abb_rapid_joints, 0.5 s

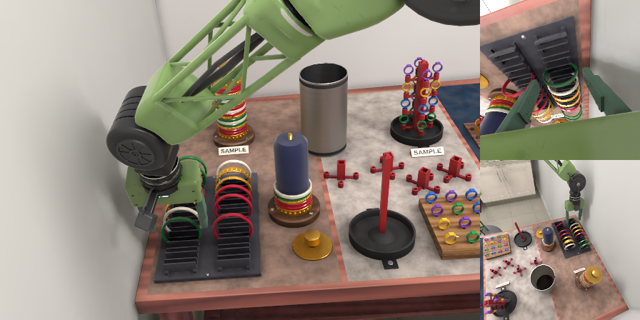R joints -13 51 79 -20 45 77, 1026 160 923, 18 -21 -96, 77 63 0, 79. Torso joints 630. Base. Camera 464 584 1515, 56 -60 -57, -77 -63 -10
MoveAbsJ [-12.9,50.6,78.8,-20.3,45.0,77.4], vmax, fine, tool0;
g_MoveTo 79.5;
Set_torso [630.2];
Set_base [0.0,0.0,0.0];

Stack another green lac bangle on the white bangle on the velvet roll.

MoveAbsJ [-12.8,52.2,79.5,-21.1,42.8,78.6], vmax, fine, tool0;
Set_base [0.1,0.2,0.0];
